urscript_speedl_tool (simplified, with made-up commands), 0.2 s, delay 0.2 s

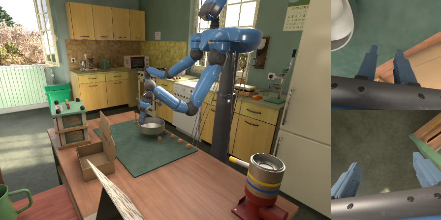R -190 500 2089, 0 100 0, 14 0 -99, 94. L -141 471 1133, -23 97 -7, -20 -11 -97, 32. Base. Camera 1453, 1 34 94, 100 -2 0

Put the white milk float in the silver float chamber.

right: speedl(in_tool([0.000, 0.000, 0.000, 0.00, 0.00, 0.00]), a=5)
right: rq_move(0)
left: speedl(in_tool([-0.107, -0.220, 0.037, 0.16, 0.13, 0.30]), a=5)
left: rq_move(169)
set_base([0.000, 0.000, 0.00])
